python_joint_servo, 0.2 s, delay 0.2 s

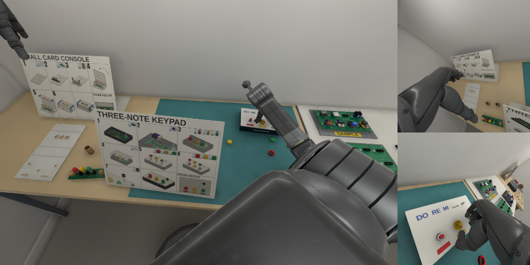R joints -4 42 16 101 4 -105 87, 303 -592 62, 0 -1 -100, -19 -98 1, 22, tips 16 21 106, 17 73 108, 7 44 74, -10 40 65, -21 39 59. L joints 88 1 -33 65 27 -108 31, 603 59 466, 0 0 -100, -100 0 0, 96, tips 15 12 123, 21 -106 124, 4 -106 125, -13 -107 122, -28 -104 102. Torso joints 361. Base. Head -35 52. Camera 56 -46 643, 50 -35 -80, -57 -82 0
right.servo_j([-0.078, 0.733, 0.278, 1.760, 0.078, -1.826, 1.514])
right.gripper.move(0.022)
right.move_thumb(0.016, 0.021, 0.106)
right.move_index(0.017, 0.073, 0.108)
right.move_middle(0.007, 0.044, 0.074)
right.move_ring(-0.010, 0.040, 0.065)
right.move_little(-0.021, 0.039, 0.059)
left.servo_j([1.539, 0.017, -0.574, 1.137, 0.469, -1.894, 0.536])
left.gripper.move(0.096)
left.move_thumb(0.015, 0.012, 0.123)
left.move_index(0.021, -0.106, 0.124)
left.move_middle(0.004, -0.106, 0.125)
left.move_ring(-0.013, -0.107, 0.122)
left.move_little(-0.028, -0.104, 0.102)
torso.move(0.361)
base.move(0.000, 0.000, 0.000)
head.move(-0.612, 0.912)

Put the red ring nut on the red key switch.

right.servo_j([-0.328, 0.769, 0.397, 1.935, 0.193, -1.648, 1.351])
right.move_middle(0.007, 0.044, 0.073)
right.move_ring(-0.010, 0.040, 0.066)
right.move_little(-0.021, 0.040, 0.060)
